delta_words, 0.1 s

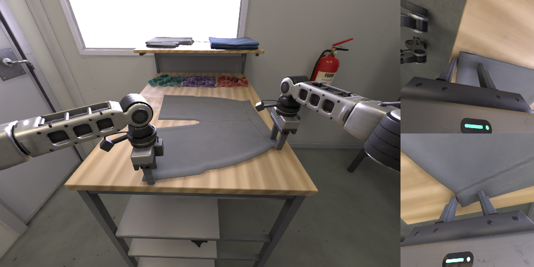R 280 383 489, 0 100 1, 3 -1 100, 50. L -143 384 340, 0 100 1, -11 -1 99, 49. Base. Head 0 35. Camera 1198, 0 58 82, 100 0 0

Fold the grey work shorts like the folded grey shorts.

R down 6 tipaway 0 open 1 L down 5 tipaway 0 open 1 B500500500 E499500
